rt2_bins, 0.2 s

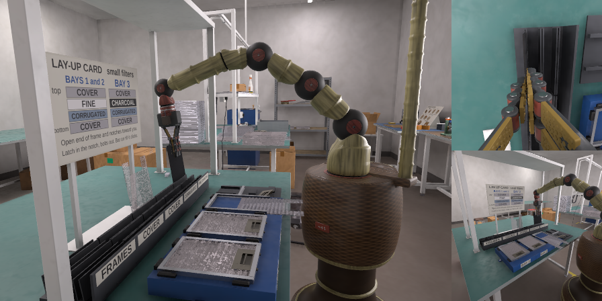R 513 -537 923, -8 11 -99, -61 78 14, 0. Base. Camera 1150 582 1152, -63 -76 -17, -77 64 -2

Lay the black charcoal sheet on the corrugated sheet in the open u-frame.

0 129 127 138 128 128 128 255 128 128 128
